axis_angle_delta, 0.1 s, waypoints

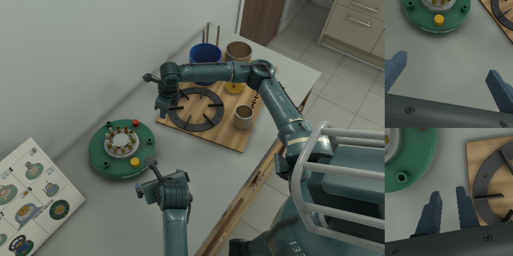R 487 -475 150, 14 -3 -99, -25 -97 0, 21. L 462 -142 260, 27 -59 -76, -91 -42 1, 110. Base. Camera 358 297 1127, 2 -59 -81, -100 -6 2

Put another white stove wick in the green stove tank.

right position: -8.2 -6.6 -0.9; rotation: 0.00 0.00 -1.00 5.0
left position: -0.1 0.0 0.0; rotation: 0.33 0.51 0.80 0.8
base: 0.0 0.0 0.0
